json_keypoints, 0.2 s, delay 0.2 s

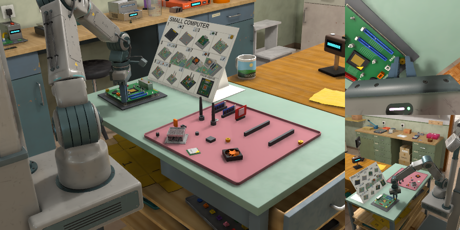R 387 374 36, 0 0 -100, -64 -77 0, 13. Base. Camera -265 -983 626, 49 77 -41, 83 -56 -6
{"arm": {"points": [387.2, 374.1, 155.7, 397.8, 386.7, 35.7, 376.8, 361.3, 35.7]}, "base": [0.0, 0.0, 0.000]}

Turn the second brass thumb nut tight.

{"arm": {"points": [387.4, 374.3, 155.7, 403.2, 392.1, 35.7, 371.5, 356.1, 35.7]}, "base": [0.1, 0.0, 0.000]}
